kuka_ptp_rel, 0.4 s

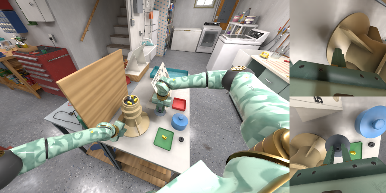R joints 91 55 -109 96 -118 82 -115, 463 -325 952, 0 0 -100, -73 -69 0, 23. L joints 73 9 -112 76 59 -33 134, 492 -69 851, 32 -49 -81, 45 -67 59, 0. Torso joints 408. Base. Head -26 41. Camera 119 -38 1454, 68 -34 -65, -44 -90 0

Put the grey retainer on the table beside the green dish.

R: PTP_REL {A1 -9.35, A2 -3.65, A3 0.05, A4 -7.51, A5 -0.51, A6 -9.33, A7 1.81}
R: GRIP(0.0)
L: GRIP(0.7)
